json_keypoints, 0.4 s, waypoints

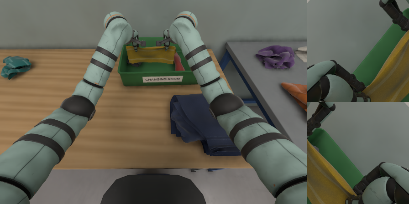R 735 -62 148, 26 4 -96, 95 15 27, 0, tips 14 30 106, 15 44 106, 3 42 106. L 733 84 147, 26 -3 -97, -96 12 -26, 0, tips 14 -29 106, 20 -41 105, 2 -43 106. Base. Head 0 43. Camera 191 0 471, 56 0 -83, 0 -100 0
{"right": {"points": [703.2, -67.3, 263.9, 725.2, -64.0, 145.5, 744.6, -61.0, 151.0], "thumb": [13.8, 29.8, 105.5], "index": [15.0, 43.6, 105.5], "middle": [3.3, 42.1, 106.5]}, "left": {"points": [701.5, 87.2, 262.8, 723.2, 85.0, 144.3, 742.4, 82.6, 149.6], "thumb": [13.7, -29.4, 106.2], "index": [20.2, -41.5, 105.3], "middle": [1.5, -42.6, 106.3]}, "base": [0.0, 0.0, 0.000], "head": [-0.001, 0.752]}

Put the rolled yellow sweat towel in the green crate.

{"right": {"points": [746.4, -65.0, 217.3, 754.8, -64.3, 97.2, 774.4, -61.3, 100.3], "thumb": [14.3, 49.5, 98.5], "index": [16.3, 32.1, 101.3], "middle": [4.1, 34.5, 102.6]}, "left": {"points": [743.4, 86.4, 215.7, 751.8, 85.3, 95.6, 771.4, 82.8, 98.7], "thumb": [14.6, -52.2, 97.4], "index": [16.2, -29.3, 99.8], "middle": [3.6, -34.5, 102.0]}, "base": [0.0, -0.2, 0.000]}
